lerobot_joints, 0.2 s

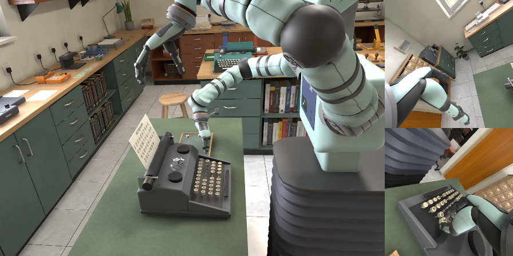R joints 57 58 -67 99 126 -65 -50, 421 -145 108, 5 4 -100, -24 97 3, 4, tips 12 27 104, 13 50 105, 6 37 57. L joints 138 72 -99 97 134 -115 115, 469 239 545, 0 0 -100, -87 -50 0, 81, tips 13 10 103, 18 -89 104, 3 -90 105. Torso joints 320. Base. Camera 306 888 746, 14 -88 -46, -99 -12 -7
{"right_j1.pos": 57.4, "right_j2.pos": 58.2, "right_j3.pos": -67.3, "right_j4.pos": 98.5, "right_j5.pos": 126.4, "right_j6.pos": -64.6, "right_j7.pos": -49.8, "right_grip.pos": 5, "right_thumb_x.pos": 12.5, "right_thumb_y.pos": 26.8, "right_thumb_z.pos": 104.3, "right_index_x.pos": 13.2, "right_index_y.pos": 49.6, "right_index_z.pos": 105.5, "right_middle_x.pos": 5.5, "right_middle_y.pos": 36.9, "right_middle_z.pos": 57.0, "left_j1.pos": 138.2, "left_j2.pos": 71.8, "left_j3.pos": -98.9, "left_j4.pos": 97.2, "left_j5.pos": 133.8, "left_j6.pos": -115.0, "left_j7.pos": 115.0, "left_grip.pos": 100, "left_thumb_x.pos": 12.7, "left_thumb_y.pos": 10.3, "left_thumb_z.pos": 103.3, "left_index_x.pos": 17.8, "left_index_y.pos": -89.0, "left_index_z.pos": 104.3, "left_middle_x.pos": 3.4, "left_middle_y.pos": -89.5, "left_middle_z.pos": 105.2, "t1.pos": 319.9, "forward.pos": 0.0, "left.pos": 0.0, "turn_left.pos": 0.0}

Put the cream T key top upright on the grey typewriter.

{"right_j1.pos": 58.2, "right_j2.pos": 57.2, "right_j3.pos": -71.6, "right_j4.pos": 107.9, "right_j5.pos": 100.2, "right_j6.pos": -44.6, "right_j7.pos": -19.1, "right_grip.pos": 0, "right_thumb_x.pos": 12.7, "right_thumb_y.pos": 32.0, "right_thumb_z.pos": 102.9, "right_index_x.pos": 14.1, "right_index_y.pos": 44.3, "right_index_z.pos": 104.0, "right_middle_x.pos": 5.5, "right_middle_y.pos": 37.3, "right_middle_z.pos": 56.6, "left_j1.pos": 138.2, "left_j2.pos": 71.8, "left_j3.pos": -98.9, "left_j4.pos": 97.2, "left_j5.pos": 133.8, "left_j6.pos": -115.0, "left_j7.pos": 115.0, "left_grip.pos": 100, "left_thumb_x.pos": 12.7, "left_thumb_y.pos": 10.3, "left_thumb_z.pos": 103.3, "left_index_x.pos": 17.8, "left_index_y.pos": -89.0, "left_index_z.pos": 104.3, "left_middle_x.pos": 3.4, "left_middle_y.pos": -89.5, "left_middle_z.pos": 105.3, "t1.pos": 319.9, "forward.pos": 0.1, "left.pos": 0.0, "turn_left.pos": 0.0}
